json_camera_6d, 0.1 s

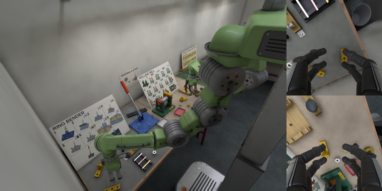R 407 -27 1253, 7 81 58, 27 54 -80, 39, tips 18 -27 146, 18 27 146, -18 28 147, -18 -27 146. L -140 404 759, 8 81 58, 22 56 -80, 38, tips 18 27 147, 18 -27 147, -18 -27 146, -18 27 147. Base. Camera 841, -7 -81 -58
{"right": {"position": [0.407, -0.027, 1.253], "rotation": [0.959, -0.215, 0.182, 0.273, 0.541, -0.795], "gripper": 0.039, "thumb": [0.018, -0.027, 0.146], "index": [0.018, 0.027, 0.146], "middle": [-0.018, 0.028, 0.147], "ring": [-0.018, -0.027, 0.146]}, "left": {"position": [-0.140, 0.404, 0.759], "rotation": [0.973, -0.189, 0.133, 0.217, 0.557, -0.802], "gripper": 0.038, "thumb": [0.018, 0.027, 0.147], "index": [0.018, -0.027, 0.147], "middle": [-0.018, -0.027, 0.146], "ring": [-0.018, 0.027, 0.147]}, "base": [0.000, 0.000, 0.000]}

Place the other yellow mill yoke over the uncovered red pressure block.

{"right": {"position": [0.407, -0.027, 1.253], "rotation": [0.959, -0.215, 0.183, 0.272, 0.541, -0.796], "gripper": 0.038, "thumb": [0.018, -0.028, 0.146], "index": [0.018, 0.028, 0.146], "middle": [-0.018, 0.027, 0.147], "ring": [-0.018, -0.028, 0.146]}, "left": {"position": [-0.162, 0.441, 0.738], "rotation": [0.958, -0.217, 0.185, 0.276, 0.541, -0.794], "gripper": 0.039, "thumb": [0.018, 0.027, 0.147], "index": [0.018, -0.027, 0.147], "middle": [-0.018, -0.028, 0.146], "ring": [-0.018, 0.028, 0.147]}, "base": [0.000, 0.000, 0.000]}
